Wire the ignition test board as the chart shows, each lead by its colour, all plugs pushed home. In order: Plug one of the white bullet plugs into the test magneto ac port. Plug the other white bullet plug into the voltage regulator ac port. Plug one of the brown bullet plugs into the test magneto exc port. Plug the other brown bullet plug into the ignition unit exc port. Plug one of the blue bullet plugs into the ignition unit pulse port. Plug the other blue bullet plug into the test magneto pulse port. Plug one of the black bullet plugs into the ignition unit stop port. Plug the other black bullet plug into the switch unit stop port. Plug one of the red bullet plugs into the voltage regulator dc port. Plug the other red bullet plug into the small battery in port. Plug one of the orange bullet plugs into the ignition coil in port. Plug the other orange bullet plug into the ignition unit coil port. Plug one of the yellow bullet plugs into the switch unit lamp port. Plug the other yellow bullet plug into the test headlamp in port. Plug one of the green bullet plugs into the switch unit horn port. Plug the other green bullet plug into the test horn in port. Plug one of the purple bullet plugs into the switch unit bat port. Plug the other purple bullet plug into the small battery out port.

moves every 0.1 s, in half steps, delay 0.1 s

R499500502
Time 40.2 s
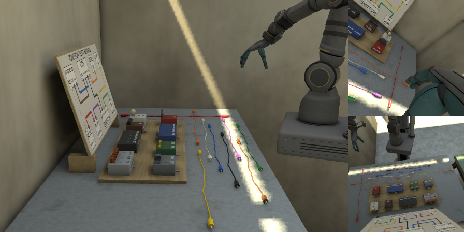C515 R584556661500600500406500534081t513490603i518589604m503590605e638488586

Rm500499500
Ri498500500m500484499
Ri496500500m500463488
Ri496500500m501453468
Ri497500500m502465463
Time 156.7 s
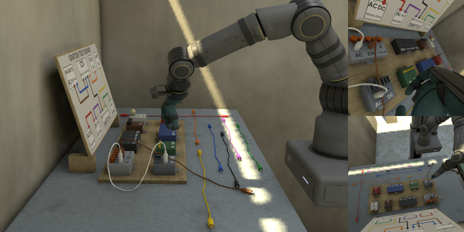C515 R503582514517598493469512594012t514522590i515557592m506537562e578504485

R632502434507536455500
R632508434506538457500
R632516434509538456500
R628532437509538456500
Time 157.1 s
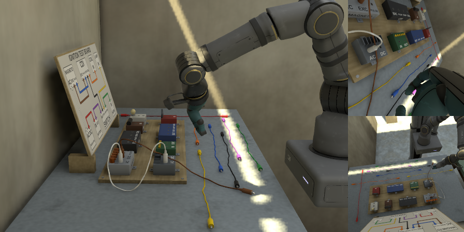C515 R523582504536593492490513599012t514522590i515557592m506537562e583502481

R620552441509536456500
R602580451506536457500
R581604462508536458500
R558620473507534462500
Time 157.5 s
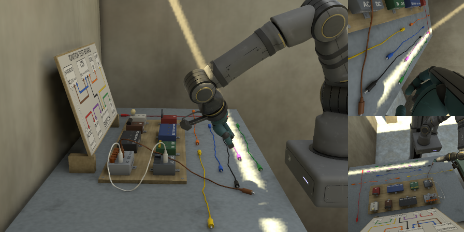C515 R540587496552585488509509599012t514522590i515557592m506537562e583505477

R541622481506528468500
R525600490
R515572495500510488500
R506540499
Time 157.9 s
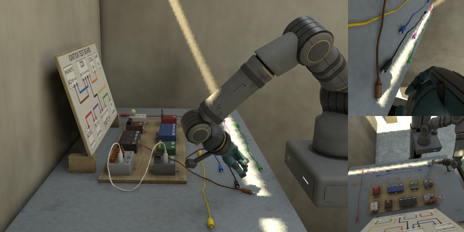C515 R550606491566573481528500596012t514522590i515557592m506537562e573518471

hold
hold
hold
hold
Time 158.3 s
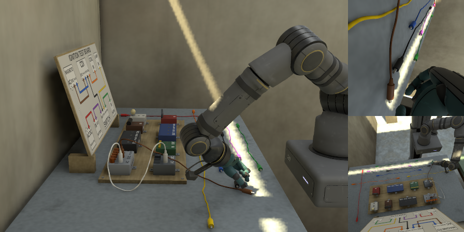C515 R551611491567572479530500596012t514522590i515557592m506537562e571521471

R499502509499508502500
R499504516499516502500
R500508519499528502500
R500510519502534501500
R501514513502536501500
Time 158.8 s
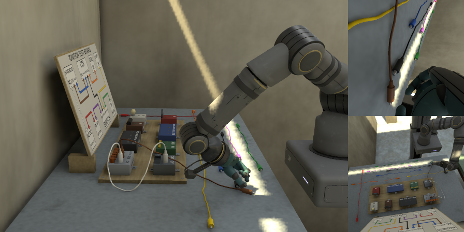C515 R551611492565572475535501594012t514522590i515557592m506537562e570522472

R501516510502534501500
R501518506499526502500
R500520504499518502500
R501522503
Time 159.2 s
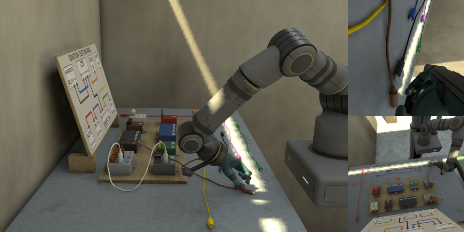C515 R551614493559573465551500586012t514522590i515557592m506537562e567523475

R501520503
R499518502500502500500
R500512500
R500508500
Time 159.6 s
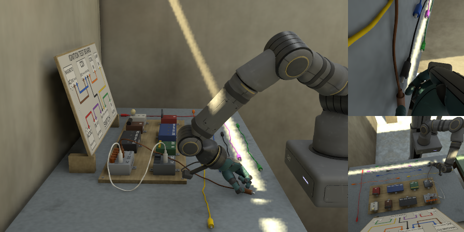C515 R551617493557573462555500583012t514522590i515557592m506537562e565525475

hold
hold
hold
Rt500503500i500497500
Rt500505500i500495500
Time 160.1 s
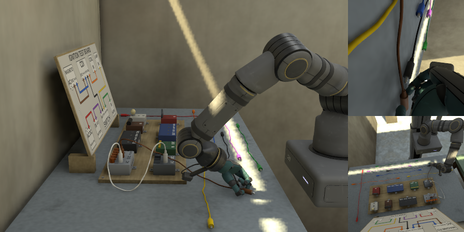C515 R551618493557573462555500583012t514522590i515557592m506537562e565526475

Ri500495500
Ri501495500
Ri501495500
Rt501501500i501495500
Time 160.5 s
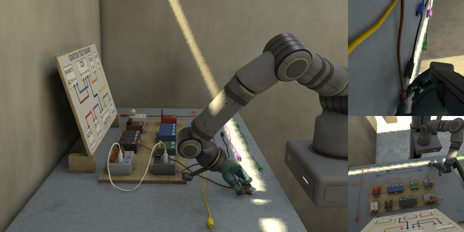C515 R551618493557573462555500583005t514527591i515551592m506537562e565526475

R499500502t500500499i500498499
Rt501506496i501493495m500500498
Rt501512493i502489492m500500497
Rt502513493i503488492
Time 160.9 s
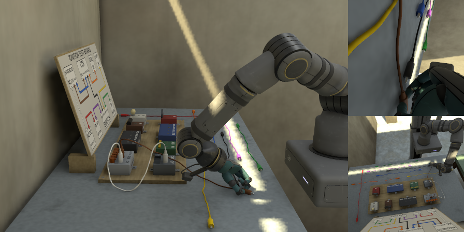C515 R551618493557573462555500583003t514527590i515548591m506537561e565526475

Rt502515493i502486492m500500497
hold
Rm500500497
hold
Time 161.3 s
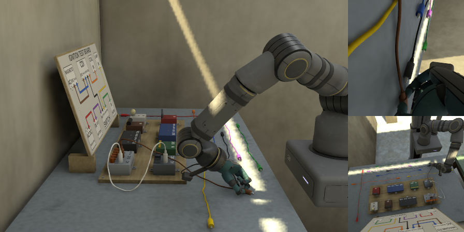C515 R551618493557573462555500583003t514527590i516548592m506537557e565526475

hold
Rm500500498
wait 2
R501498503m500501498
R501496503
R501492503
R500488500
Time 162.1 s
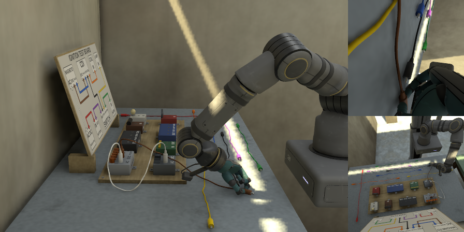C515 R551618493557573462555500583003t514527590i516548592m506538553e565526475

R500484500
R500478500
R499476502
R499474502
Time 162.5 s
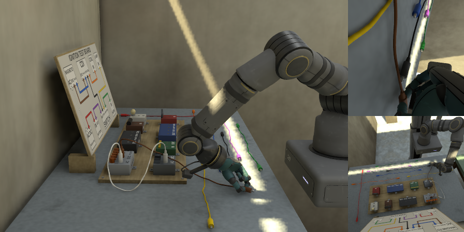C515 R551616493557573462555500583003t514527590i516548592m506538553e566524475

R501480503
hold
hold
hold
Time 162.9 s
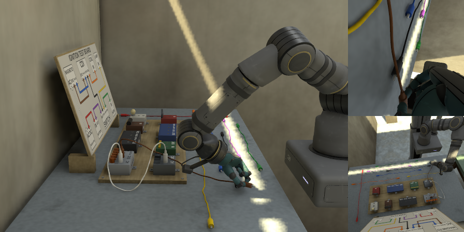C515 R551613493557573462555500583003t514527590i516548592m506538553e567522476

hold
R494468506501500503500
R487436513502498508500
R479402522506494520500
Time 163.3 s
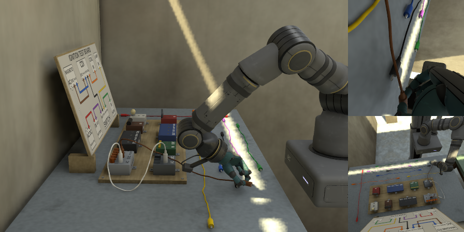C515 R551611493557573462555501583003t514527590i516548592m506538553e567522476

R472386529510490533500
R462386542514488542500
R451392552516486546500
R438408565515486547500
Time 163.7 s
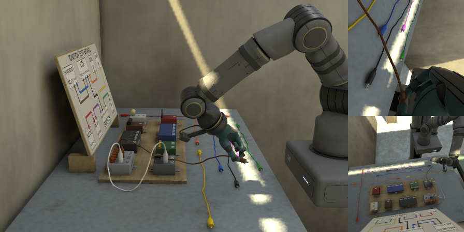C515 R546595498545583468551505586003t514527590i516548592m506538553e575510478

R430424574517484548500
R420444582517484548500
R416462587517484548500
R412476591517486548500
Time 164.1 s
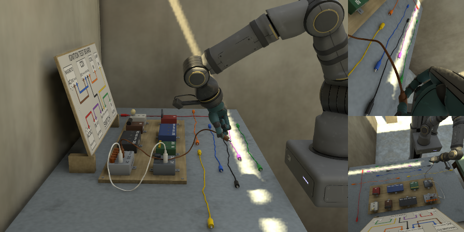C515 R535584509525594478542510590003t514527590i516548592m506538553e583501483

R411488592516486550500
R409494594516486550500t503515492
R409498594516484550500
R411500592516484550500
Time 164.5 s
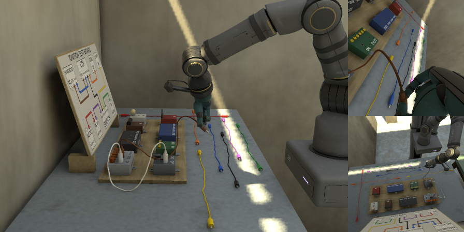C515 R520582523501599487532512594003t514527590i516548592m506538553e583500486

R411502592517484551500
R411502592517486551500
R409502594517486551500
R409504594517486551500
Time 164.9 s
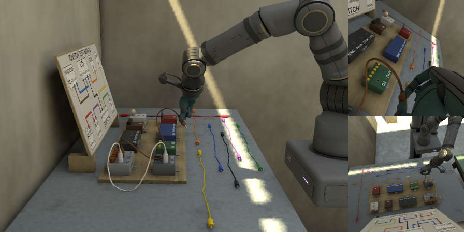C515 R508582535479598493523511597003t515527590i516548592m506538553e581501487

R409506594517484551500
R409512594516484550500
R409518594516484550500
R413532592516486550500
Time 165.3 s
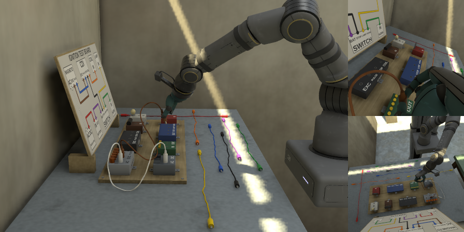C515 R491582551452588499511507599003t515527590i516548592m506538553e574505489

R418548585516486550500
R430570569514488545500
R443586552511490538500
R459580531507492526500
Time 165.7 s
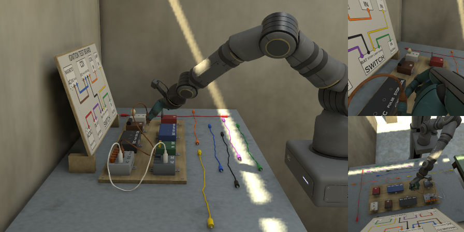C515 R478589563433574501503501600003t515527590i516548592m506538553e564515492

R473564516
R486540508
hold
hold
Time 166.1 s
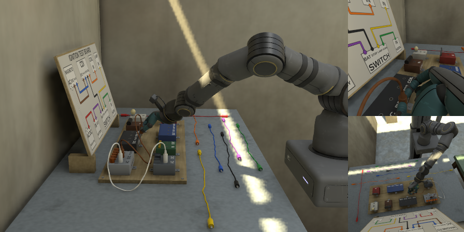C515 R474598566426568501500499600003t515527590i516548592m506538553e557526492

hold
hold
hold
hold
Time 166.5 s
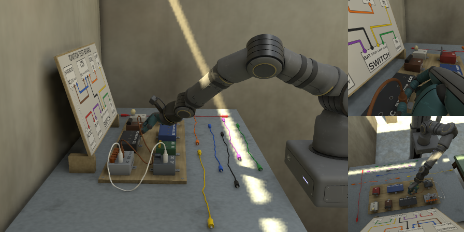C515 R473599566426568501500499600003t515527590i516548592m506538553e556527492

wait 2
R478500498
R458502495499502497500
R440506493500502496500
R439510492
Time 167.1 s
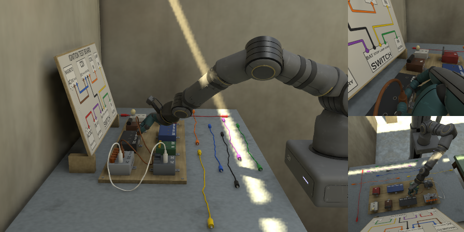C515 R470599566427568501501499600003t515527590i516548592m506538553e555529493

R452514493499500497500
R472516496
R487514499
R496512500
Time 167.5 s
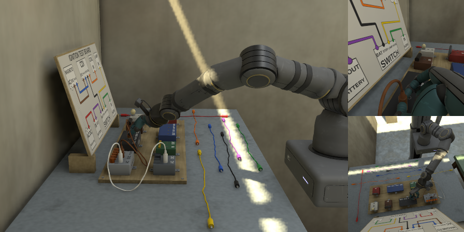C515 R463601565428569501501499600003t515527590i516548592m506538553e553534495

R497508501
R499506502
hold
R502504501
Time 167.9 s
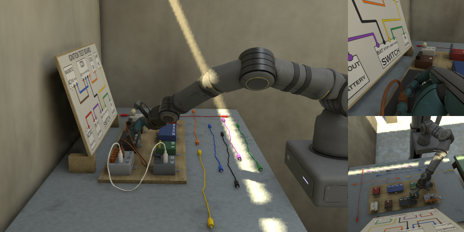C515 R463602565428569501501499600003t515527590i516548592m506538553e552535495

hold
hold
hold
hold
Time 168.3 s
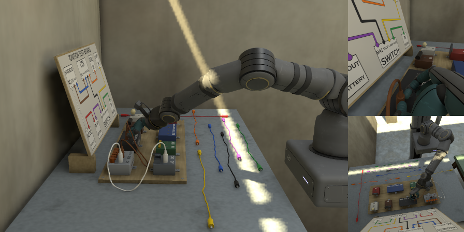C515 R463603565428569501501499600003t515528590i516548592m506538553e552536495

hold
R500498500501500498500
R502494501
R513492499
R526490500
R543490499
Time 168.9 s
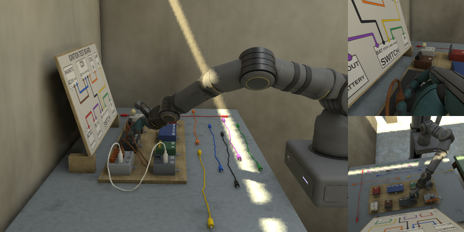C515 R464602565428569502501499600002t515528590i516548592m506538553e553535495

R555494499
R555502499498500499500
R548510499
R533524500
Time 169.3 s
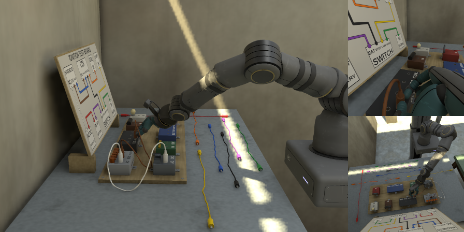C515 R471601564428570501501499600002t515528590i516548592m506538553e555531492

R521536501
R509542501
R502542501
R497534501
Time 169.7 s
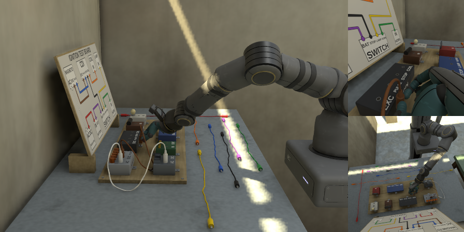C515 R474606564428570501501499600002t515528590i516548592m506538553e555531491

R494524501
R494514501
hold
hold
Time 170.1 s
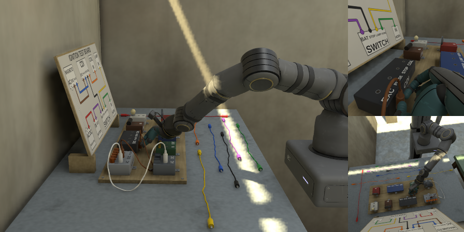C515 R474610564428570501501499600002t515528590i516548592m506538553e554535491

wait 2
R496500500
R493500500
R490500501
R490498501
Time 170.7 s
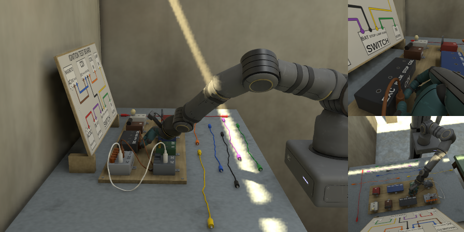C515 R473610564428570501501499600002t515528590i516548592m506538553e553536491

R492498502
R490498501
hold
R488500500
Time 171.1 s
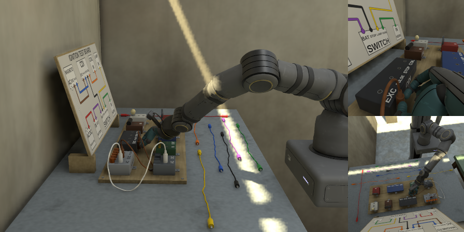C515 R473610565428570501501499600002t515528590i516548592m506538553e553536491

hold
R488500500
hold
hold
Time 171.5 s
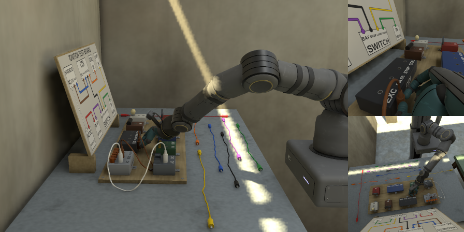C515 R472610565428570501501499600003t514528590i516548592m506538553e553537491

hold
hold
Rt504511495i502489492
Rt504508497i501491494
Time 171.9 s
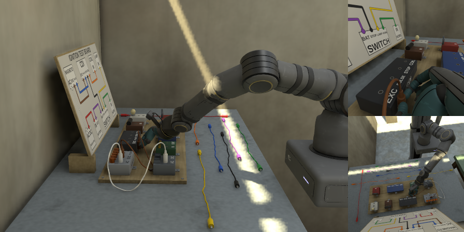C515 R472610565428570501501499600003t514528590i516548592m506538553e553537491

Rt504507497i501492495
Rt503506498i501494497
Rt502506498i501495498
Rt502505498i501496498
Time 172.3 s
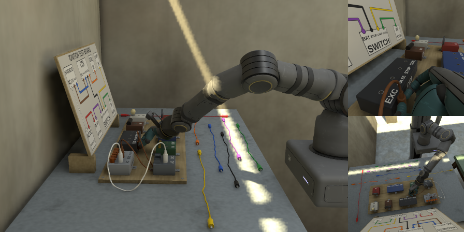C515 R472610565428570501501499600004t515527591i515547591m506538553e553537491

hold
Rt502504498
hold
Rt502504499i500497499
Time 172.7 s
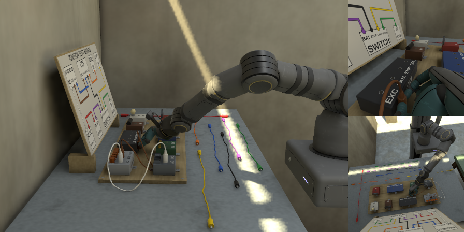C515 R472610565428570501501499600004t515527590i516548591m506538553e553537491

hold
Rt502504499m500500501
hold
Rt501503499m500499501
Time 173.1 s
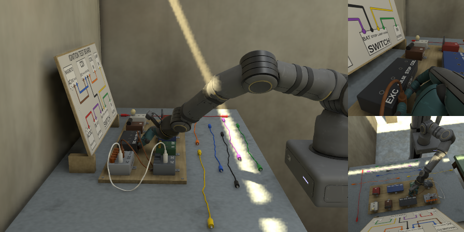C515 R472610565428570501501499600004t515527590i515548591m506538553e553537491

Ri500498499m500499501
Rt501502499m500499502
hold
hold
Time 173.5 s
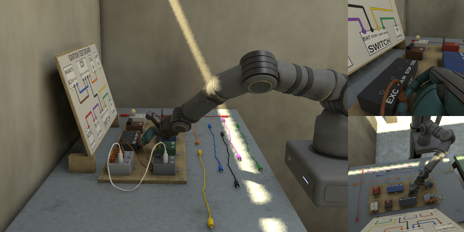C515 R472610565428570501501499600003t515527590i515548591m506537555e553537491

Rt501502500m500500501
hold
Rm500500501
Ri500498500
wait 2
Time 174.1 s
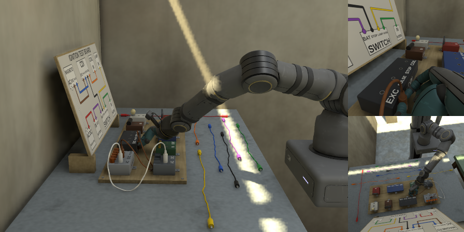C515 R472610565428570501501499600003t515526590i515548592m506537556e553537491

hold
R494500501
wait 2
R496500500
hold
